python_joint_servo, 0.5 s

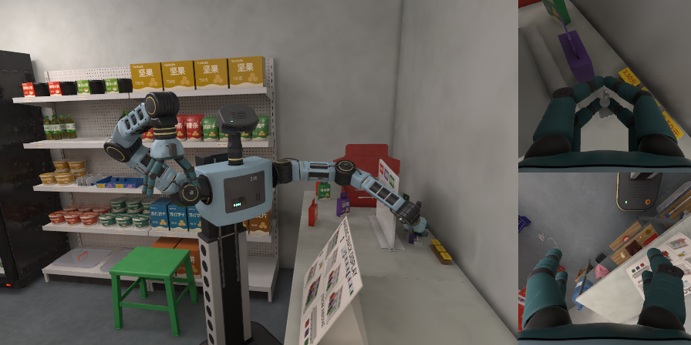R joints 19 138 11 98 -37 111 104, 303 -365 462, 0 0 -100, 0 100 0, 112, tips 19 -66 131, 19 66 131, -19 66 131, -19 -66 131. L joints 93 52 -123 55 -120 81 23, 512 641 91, -13 76 -64, 98 18 0, 0, tips 19 6 131, 19 -7 131, -19 -8 131, -19 9 131. Torso joints 703. Base. Camera 1112 -642 701, -79 56 -25, 59 81 -4
right.servo_j([0.339, 2.401, 0.193, 1.703, -0.641, 1.931, 1.819])
right.gripper.move(0.112)
right.move_thumb(0.019, -0.066, 0.131)
right.move_index(0.019, 0.066, 0.131)
right.move_middle(-0.019, 0.066, 0.131)
right.move_ring(-0.019, -0.066, 0.131)
left.servo_j([1.619, 0.908, -2.140, 0.955, -2.097, 1.415, 0.403])
left.gripper.move(0.000)
left.move_thumb(0.019, 0.006, 0.131)
left.move_index(0.019, -0.007, 0.131)
left.move_middle(-0.019, -0.008, 0.131)
left.move_ring(-0.019, 0.009, 0.131)
torso.move(0.703)
base.move(0.000, 0.000, 0.000)

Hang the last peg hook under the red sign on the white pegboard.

right.servo_j([0.341, 2.400, 0.192, 1.704, -0.642, 1.931, 1.819])
left.servo_j([1.727, 0.933, -2.139, 1.127, -2.159, 1.436, 0.347])
left.move_thumb(0.019, 0.003, 0.130)
left.move_index(0.019, -0.003, 0.129)
left.move_middle(-0.019, -0.003, 0.129)
left.move_ring(-0.019, 0.003, 0.129)
